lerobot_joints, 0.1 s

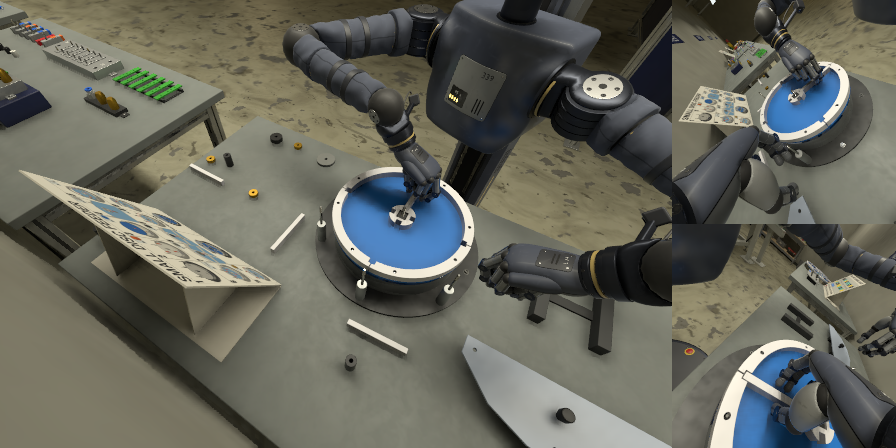R joints 90 23 -92 116 101 -51 -19, 340 73 103, -1 2 -100, -29 96 3, 23, tips 15 28 124, 24 66 126, 6 66 125, -10 40 61, -21 39 56. L joints 71 80 -57 103 119 -82 -52, 441 350 173, 0 0 -100, -26 97 0, 32, tips 15 -23 124, 24 -70 125, 6 -70 125, -10 -40 66, -22 -40 59. Torso joints 603. Base. Camera 812 346 641, -38 -47 -80, -79 61 1
{"right_j1.pos": 90.2, "right_j2.pos": 23.4, "right_j3.pos": -91.8, "right_j4.pos": 115.9, "right_j5.pos": 101.3, "right_j6.pos": -51.3, "right_j7.pos": -18.7, "right_grip.pos": 24, "right_thumb_x.pos": 14.8, "right_thumb_y.pos": 27.7, "right_thumb_z.pos": 124.1, "right_index_x.pos": 23.9, "right_index_y.pos": 66.2, "right_index_z.pos": 125.7, "right_middle_x.pos": 5.9, "right_middle_y.pos": 65.6, "right_middle_z.pos": 125.2, "right_ring_x.pos": -9.8, "right_ring_y.pos": 40.5, "right_ring_z.pos": 61.1, "right_little_x.pos": -21.3, "right_little_y.pos": 39.3, "right_little_z.pos": 56.3, "left_j1.pos": 70.5, "left_j2.pos": 80.2, "left_j3.pos": -56.6, "left_j4.pos": 102.8, "left_j5.pos": 119.3, "left_j6.pos": -81.6, "left_j7.pos": -51.8, "left_grip.pos": 33, "left_thumb_x.pos": 14.8, "left_thumb_y.pos": -23.3, "left_thumb_z.pos": 124.0, "left_index_x.pos": 24.0, "left_index_y.pos": -69.8, "left_index_z.pos": 125.0, "left_middle_x.pos": 6.3, "left_middle_y.pos": -70.1, "left_middle_z.pos": 125.1, "left_ring_x.pos": -9.8, "left_ring_y.pos": -40.4, "left_ring_z.pos": 66.2, "left_little_x.pos": -21.7, "left_little_y.pos": -39.5, "left_little_z.pos": 59.3, "t1.pos": 603.3, "forward.pos": 0.0, "left.pos": 0.0, "turn_left.pos": 0.0}

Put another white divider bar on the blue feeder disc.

{"right_j1.pos": 94.1, "right_j2.pos": 23.9, "right_j3.pos": -89.8, "right_j4.pos": 114.7, "right_j5.pos": 107.4, "right_j6.pos": -53.6, "right_j7.pos": -20.9, "right_grip.pos": 24, "right_thumb_x.pos": 14.9, "right_thumb_y.pos": 26.9, "right_thumb_z.pos": 124.1, "right_index_x.pos": 23.8, "right_index_y.pos": 66.4, "right_index_z.pos": 125.7, "right_middle_x.pos": 5.9, "right_middle_y.pos": 65.4, "right_middle_z.pos": 125.1, "right_ring_x.pos": -9.9, "right_ring_y.pos": 39.3, "right_ring_z.pos": 64.4, "right_little_x.pos": -21.4, "right_little_y.pos": 40.0, "right_little_z.pos": 58.3, "left_j1.pos": 71.1, "left_j2.pos": 80.0, "left_j3.pos": -56.3, "left_j4.pos": 102.6, "left_j5.pos": 119.4, "left_j6.pos": -82.4, "left_j7.pos": -51.3, "left_grip.pos": 33, "left_thumb_x.pos": 15.0, "left_thumb_y.pos": -23.9, "left_thumb_z.pos": 124.0, "left_index_x.pos": 23.9, "left_index_y.pos": -69.2, "left_index_z.pos": 125.0, "left_middle_x.pos": 6.2, "left_middle_y.pos": -69.5, "left_middle_z.pos": 124.5, "left_ring_x.pos": -9.8, "left_ring_y.pos": -40.4, "left_ring_z.pos": 66.3, "left_little_x.pos": -21.5, "left_little_y.pos": -39.5, "left_little_z.pos": 59.3, "t1.pos": 598.0, "forward.pos": 0.0, "left.pos": 0.0, "turn_left.pos": 0.0}
